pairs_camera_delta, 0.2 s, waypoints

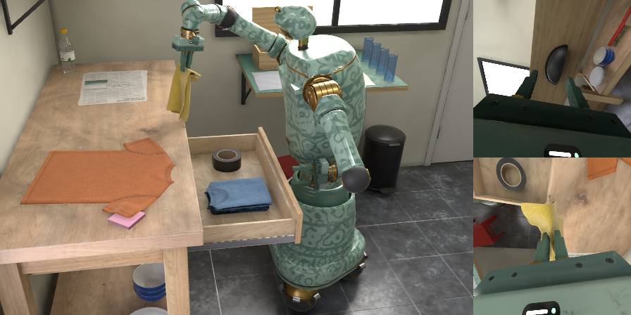R -196 -340 1892, -17 88 45, -83 12 -55, 11. L 216 69 1846, -99 7 -15, -1 88 48, 55. Base. Camera 1737, 1 -87 -49

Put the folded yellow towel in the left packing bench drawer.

R: position x=+17 y=-4 z=+2 rotation rx=-1.1 ry=+6.7 rz=+3.7 grip=-5 | L: position x=+0 y=+0 z=+0 | base forward=+0 left=+0 turn_left=+0.0
